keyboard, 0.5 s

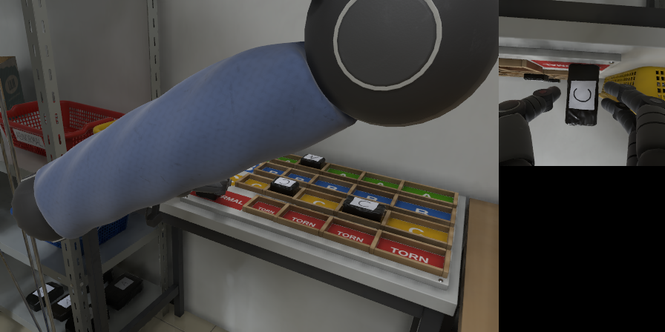R -75 338 727, 46 34 82, -87 0 49, 69, tips 0 -46 176, 15 45 178, -15 44 178. Base. Camera 398, 2 39 92, 100 -5 0

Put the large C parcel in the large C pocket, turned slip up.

> a1 f2 s2 i13 l7
